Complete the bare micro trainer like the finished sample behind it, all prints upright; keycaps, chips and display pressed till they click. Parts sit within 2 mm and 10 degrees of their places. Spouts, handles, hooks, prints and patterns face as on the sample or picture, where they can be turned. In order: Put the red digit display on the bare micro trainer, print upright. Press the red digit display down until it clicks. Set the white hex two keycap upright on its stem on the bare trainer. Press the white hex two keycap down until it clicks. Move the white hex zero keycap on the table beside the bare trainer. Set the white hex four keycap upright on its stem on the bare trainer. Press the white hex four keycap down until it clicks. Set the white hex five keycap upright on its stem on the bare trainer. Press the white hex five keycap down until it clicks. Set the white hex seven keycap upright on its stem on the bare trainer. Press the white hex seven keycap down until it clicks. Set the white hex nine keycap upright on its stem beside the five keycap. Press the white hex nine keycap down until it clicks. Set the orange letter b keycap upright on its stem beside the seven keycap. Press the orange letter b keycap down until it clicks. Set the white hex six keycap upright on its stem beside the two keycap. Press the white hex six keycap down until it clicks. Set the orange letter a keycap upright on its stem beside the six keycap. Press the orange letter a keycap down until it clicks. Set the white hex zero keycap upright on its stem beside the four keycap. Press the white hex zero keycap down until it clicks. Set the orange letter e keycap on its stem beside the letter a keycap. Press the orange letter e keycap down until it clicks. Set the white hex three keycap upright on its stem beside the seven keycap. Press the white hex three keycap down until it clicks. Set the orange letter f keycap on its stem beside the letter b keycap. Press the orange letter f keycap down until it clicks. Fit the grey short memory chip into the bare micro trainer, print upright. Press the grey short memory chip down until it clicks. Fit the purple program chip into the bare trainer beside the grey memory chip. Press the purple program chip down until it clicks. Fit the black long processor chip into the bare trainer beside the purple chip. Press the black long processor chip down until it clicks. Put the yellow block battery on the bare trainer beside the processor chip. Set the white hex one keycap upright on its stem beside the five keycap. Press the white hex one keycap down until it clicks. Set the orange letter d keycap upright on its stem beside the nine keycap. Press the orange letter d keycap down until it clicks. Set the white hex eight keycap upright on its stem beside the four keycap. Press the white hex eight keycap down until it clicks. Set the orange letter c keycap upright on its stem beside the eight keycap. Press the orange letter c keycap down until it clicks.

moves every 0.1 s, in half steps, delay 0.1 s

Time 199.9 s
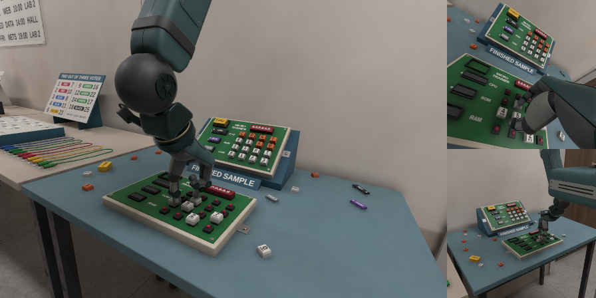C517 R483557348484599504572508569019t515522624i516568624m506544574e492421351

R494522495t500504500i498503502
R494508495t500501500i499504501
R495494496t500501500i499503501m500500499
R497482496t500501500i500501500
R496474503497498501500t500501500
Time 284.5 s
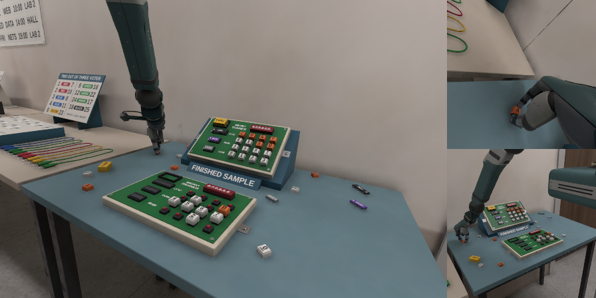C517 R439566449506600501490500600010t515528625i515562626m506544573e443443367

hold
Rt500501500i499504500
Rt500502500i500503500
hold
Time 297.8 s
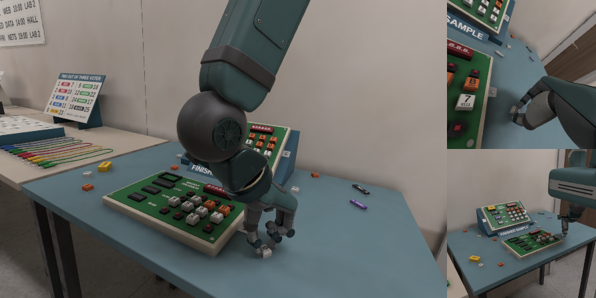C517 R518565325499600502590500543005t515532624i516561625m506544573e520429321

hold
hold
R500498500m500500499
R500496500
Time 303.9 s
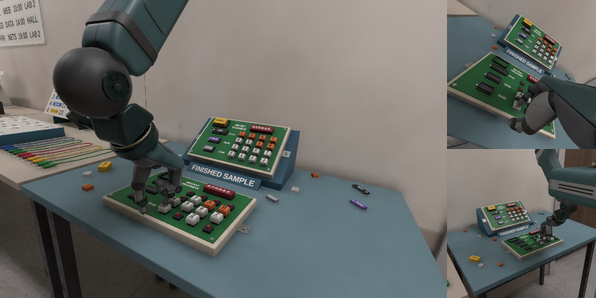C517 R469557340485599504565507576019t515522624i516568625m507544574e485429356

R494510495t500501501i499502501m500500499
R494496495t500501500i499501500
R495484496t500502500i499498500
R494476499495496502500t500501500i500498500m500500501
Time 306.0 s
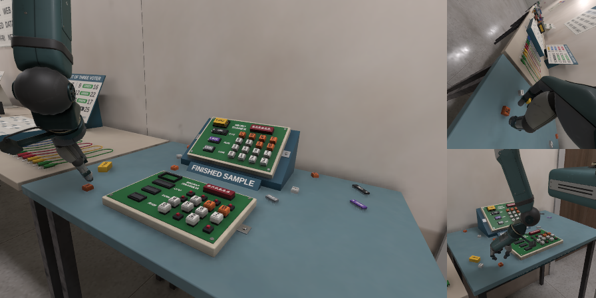C517 R417559373526594523433500574016t515525624i515568625m507544574e419423362

R498504499504494497500
R499508497509486491500
R498514495519474484500
R496518494526468479500
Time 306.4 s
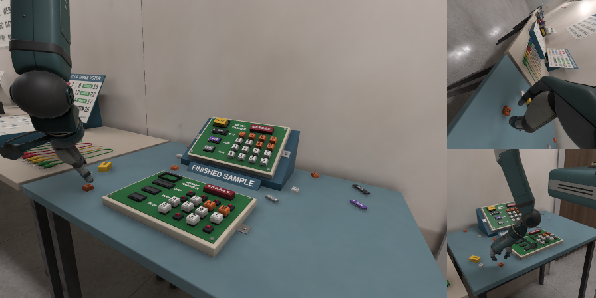C517 R417560373528592529429499570016t515525624i515568625m507544574e419424362

R496524494526468479500
R498528495519476483500
R499524497511486490500
R499516497
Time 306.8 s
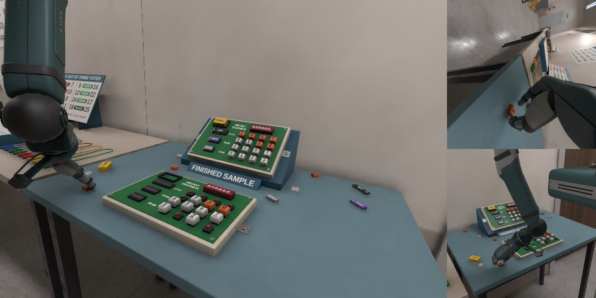C517 R416565373532582548416500555016t515525624i515568625m507544574e416435363

R500508500
hold
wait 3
Rt500505500i500495500
hold
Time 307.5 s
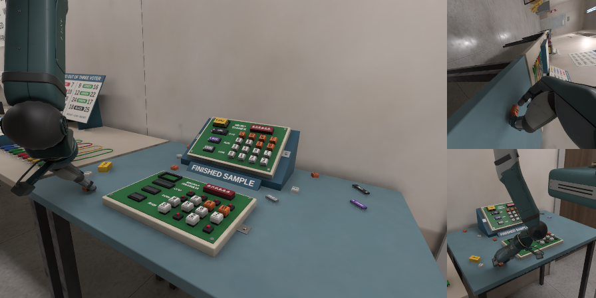C517 R416566373532581549416500554016t515525624i515568625m507544574e416438363

Rt500505500i500495500
Rt500505500i500495500
R502500501494506504500t500504500i501495500
R501500503486516511500t500505500i501495500
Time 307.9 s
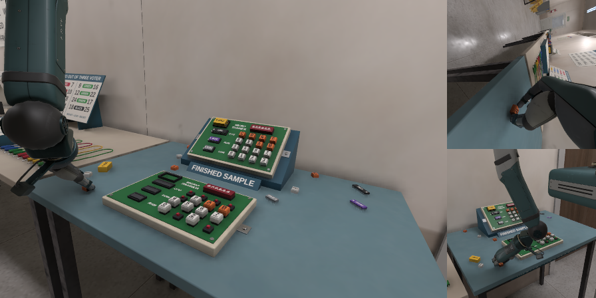C517 R416566373532581549416500554008t515531625i515563625m507544574e416438363

R502498505476530522500t500501499i500499499
R503498508468544529500i500499499m500500499
R506498510463560540500t501501499
R508498511463576549500m500500498
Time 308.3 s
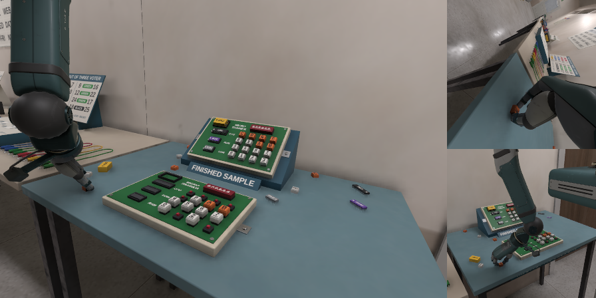C517 R416566373528591531428499569006t515532624i515561625m507544574e418432363

R510498507469586556500
R511500505476590559500
R511502501488590563500
R512504497498586565500
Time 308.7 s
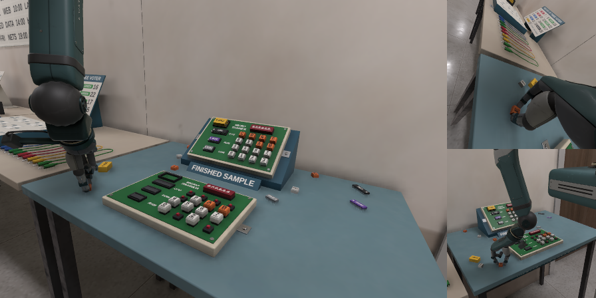C517 R417566373504600502469499595006t515531624i516561625m507544573e424427364

R512506493509582569500
R512506493518572569500
R509506491523558562500
R509506491525544554500
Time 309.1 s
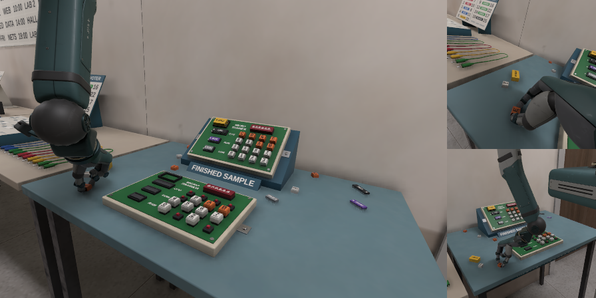C517 R417566373457589517534499594006t515531624i516561625m507544573e428439366

R506506492521528539500
R503504495517516526500
R501502498509508513500
hold
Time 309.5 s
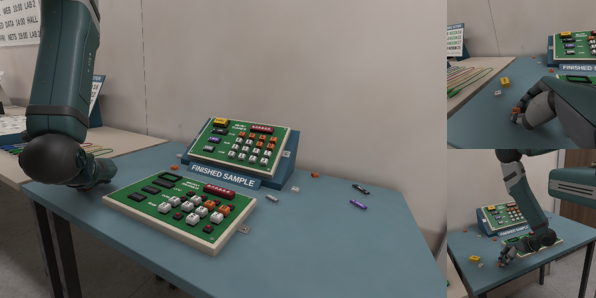C517 R418567373440570538554500584006t515531624i516561625m507544573e429453365

hold
hold
R500500500496496494500t500501500i500499500
R499498502490490484500t499500500i500500501
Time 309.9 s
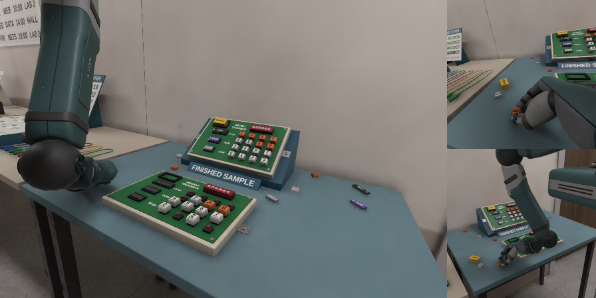C517 R418567373438567542556500583006t515531624i516561625m507544573e429455365

R496494505483480470500t500498500i500502500
R494492508480470459500t500496500i500505500
R491492509478454445500t500493500i500508499m500500501
R489492508478438434500
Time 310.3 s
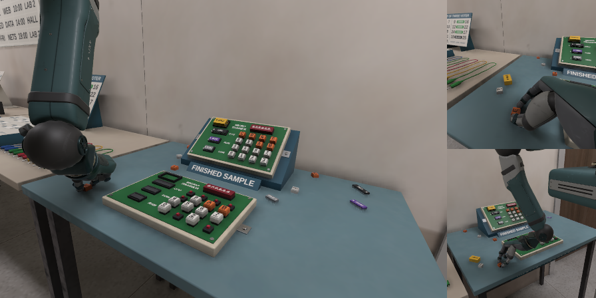C517 R418566373448581527545499589009t515529624i516563625m507544572e428445366

R488492507485422429500
R487494505494412429500m500500501
R486498502507406430500i499501501
R486500498516404434500
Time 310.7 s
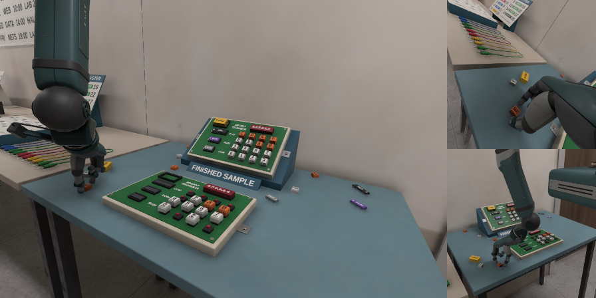C517 R417566373480598502503498600018t515524624i516569625m507544573e425429365

R487500494527408440500
R489502490535416446500
R492504489538430454500
R494506490535446464500
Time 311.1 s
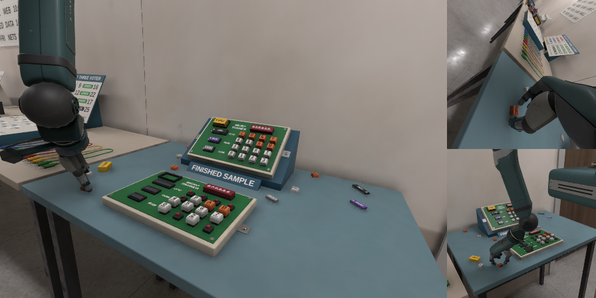C517 R416566373524595522435499576019t515524624i515570626m507544574e419429363

R497504492529464476500
R498502495520478485500
hold
R500502500504498497500
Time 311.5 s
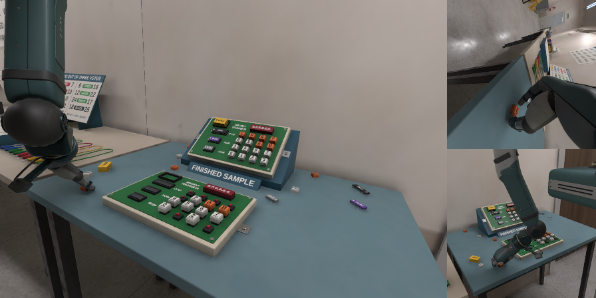C517 R416566373531582548416500554019t515524624i515570626m507544574e415437362

R500500500502500501500
hold
hold
hold
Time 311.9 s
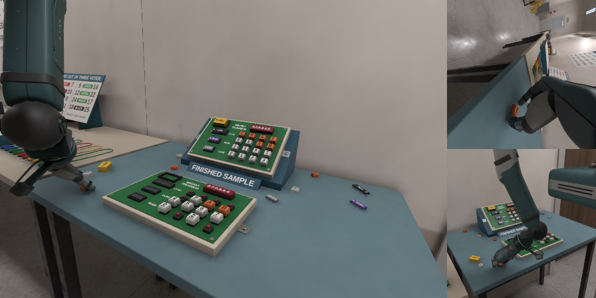C517 R415566373531581550415500553019t515524624i515570626m507544574e415438362

R501500503487512509500t500505500i500493500
R502498505477524516500
R502496505481520513500t500505500i501493499
Rt500504500i501493499
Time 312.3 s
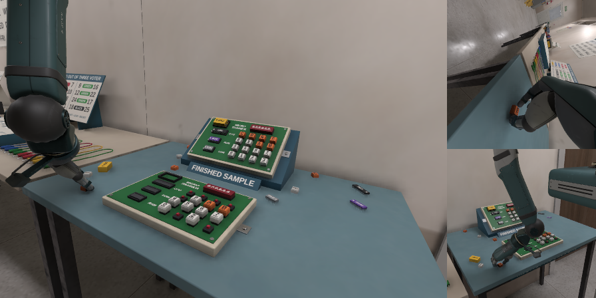C517 R416566373530587539421500561012t515528624i515565626m507544574e416435363

R500500500497502501500t500504500i501494500
Rt500504500
Rt500501500i500500499
Ri500500499m499500499
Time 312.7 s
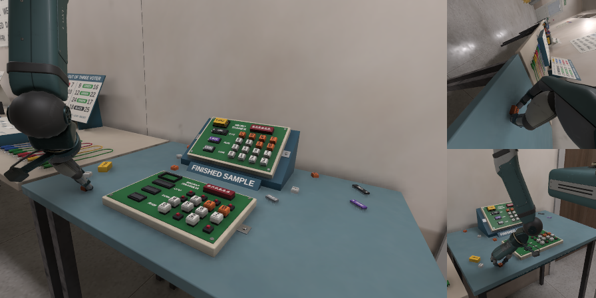C517 R416566373530588536422500563007t515530625i516560626m507544574e416433363

hold
hold
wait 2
Rt500499500i500501500
Rt500496500i500504500
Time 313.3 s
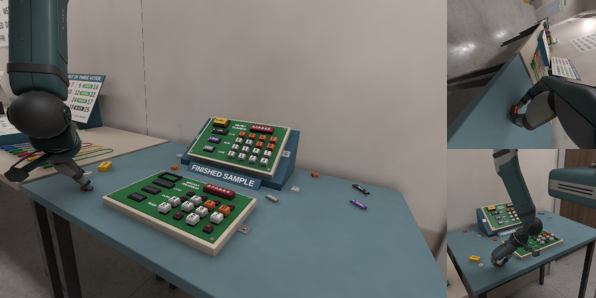C517 R416566373530588536422500563007t515530625i516561625m506544573e416433363

Rt500494500i500506500
Ri499507500m500500501
hold
Rt500499500
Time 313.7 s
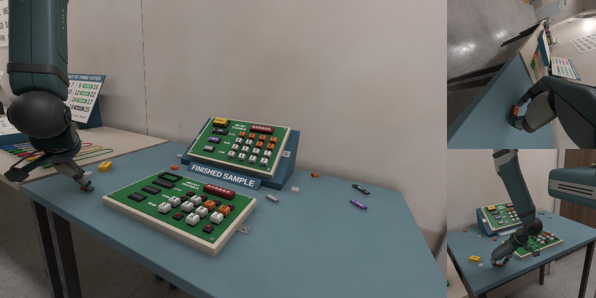C517 R416566373530588537422500563016t515525625i516567625m506544574e416433363

Rt500507500i500496500m500499500
R501500498i500496500
Ri500496500
Rt500505500i500496500
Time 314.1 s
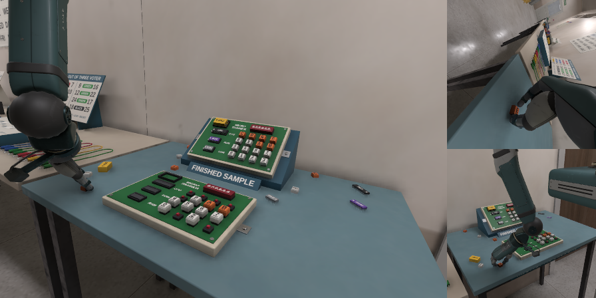C517 R416566373530588536422500563009t515530625i515565625m506543574e416433363

R500500500499502502500t500505500i500496500
R500500500495508506500t500505500i500495500
R501500503488518512500t500501499i500499499
R504500506477538525500i500499499m500500499
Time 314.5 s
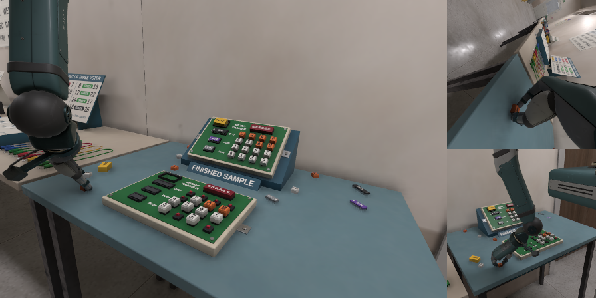C517 R415566373528590533425499566005t515533625i515562626m506543574e417433363

R505498509470554535500
R507498508471566542500
R508500506476566542500
R507500503484552532500m500500499
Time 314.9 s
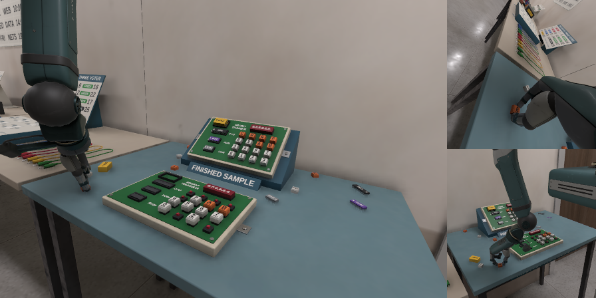C517 R416566373516598510450499586006t515532624i515562625m506543573e420428363

R504500502491534523500
R502500501497518512500
hold
hold
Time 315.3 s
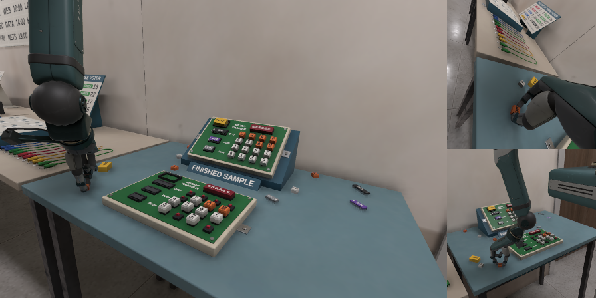C517 R416566373499600500476500597006t515532624i515562625m506543573e423427364

R500500500502494496500
R500500500502490492500t500501500
R497498501503482488500t500499500i500501500
R496498500504478487500t500496500i500504500
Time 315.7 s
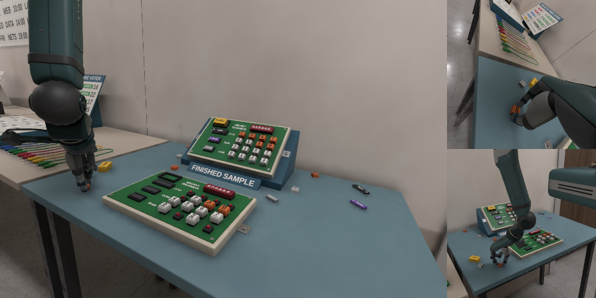C517 R416566373501600500473500596006t515532624i515562625m506543573e423427364

R496500500504480487500t500496500i500505500
R496500498504484491500t500495500i500503500
R498500499i499502500m500500501
hold
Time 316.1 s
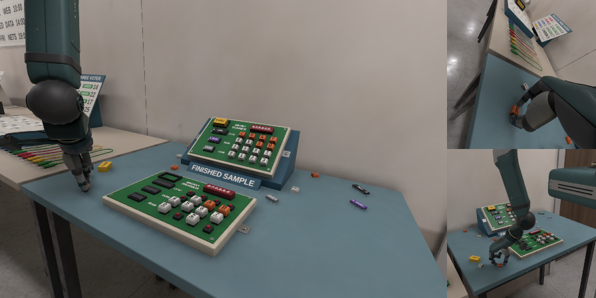C517 R416566374510599505459500591013t515527624i516566625m506543572e421427363

R500500500500500500500i500501500
Rm500500501
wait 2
R500498500501496498500t501505500i500497500
R498496499502492496500
R498496499502494496500i500497500
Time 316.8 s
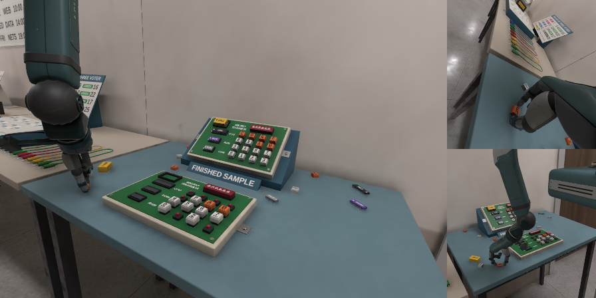C517 R416566374510599505458500591014t515527624i516567625m506543574e421427363

Rt500504500i500497500
Rt500503500i500497500
Rt500504500i500497500
Rt500504500i500496500
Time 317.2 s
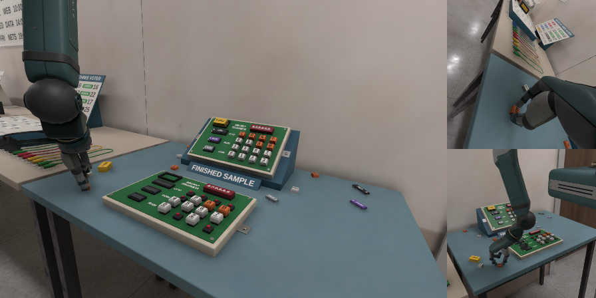C517 R415565374512599506456500590007t515532624i516564625m506543574e421426363

Rt500504500i500496500
Rt500500499i499500500
Rt500500499i500500499m500500499
R500500500
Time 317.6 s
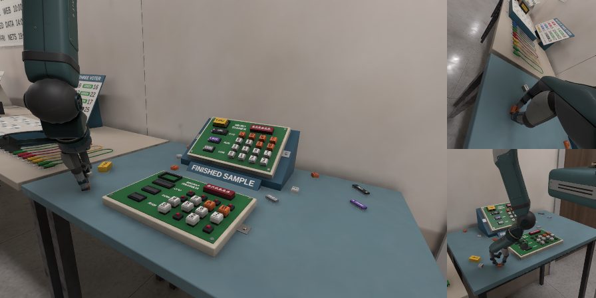C517 R415565374512599506456500590003t515534625i516561626m506543574e421426363

Rt500501500
R500498500m500500499
hold
R500498500
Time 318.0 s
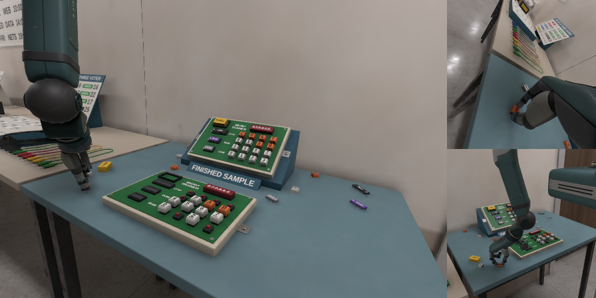C517 R415565374512599506456500590004t515534624i516562625m506544573e421426363

hold
R500498500
R500496500
R503490499
R510470498500502500500
